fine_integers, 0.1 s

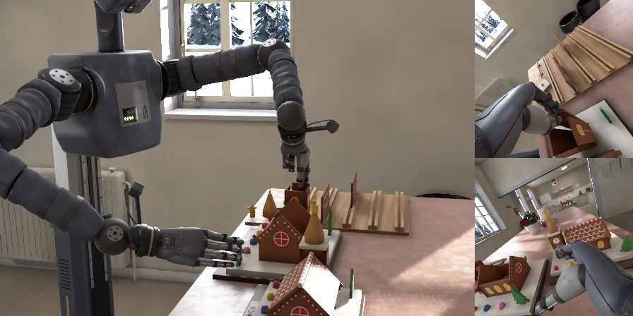R 533 -234 1024, 13 89 -44, 98 -4 20, 96, tips 15 -12 123, 21 106 124, 4 106 125, -13 107 122, -28 104 102. L 529 186 1060, 0 -3 -100, 31 -95 3, 1, tips 15 -39 124, 24 -54 125, 7 -55 125, -10 -42 56, -22 -41 51. Base. Camera 1211 -1239 1480, -51 83 -22, 85 52 -2
53267,-23424,102441,-15311,-16600,-11554,9600,1496,-1205,12306,2111,10568,12423,396,10635,12532,-1253,10671,12162,-2814,10437,10222,52939,18562,105970,30701,4961,-86,105,1488,-3855,12421,2364,-5412,12547,661,-5507,12499,-1009,-4244,5611,-2171,-4141,5119,0,0,0

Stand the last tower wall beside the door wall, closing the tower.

53302,-23460,102411,-15309,-16595,-11553,9600,1492,-1200,12307,2113,10562,12425,393,10631,12533,-1256,10666,12164,-2816,10434,10224,52972,17698,105456,31144,5174,-112,0,1690,-5563,11801,2160,-4507,12191,607,-4717,12113,-1061,-4200,5646,-2098,-4058,5200,1,1,2
